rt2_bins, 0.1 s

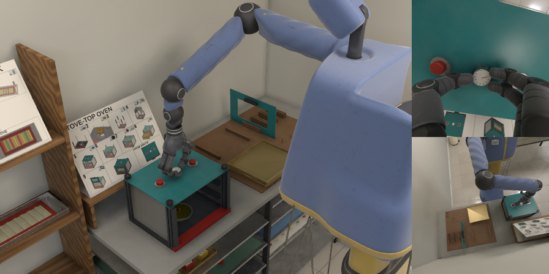R 664 147 230, 1 0 -100, -14 99 0, 27, tips 0 -25 157, 15 26 160, -15 25 160. Base. Camera -581 1253 1440, 59 -60 -54, -72 -69 -2

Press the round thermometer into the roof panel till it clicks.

0 128 128 126 128 128 128 234 128 128 128 128 128 128 128 128 128 128 128 128
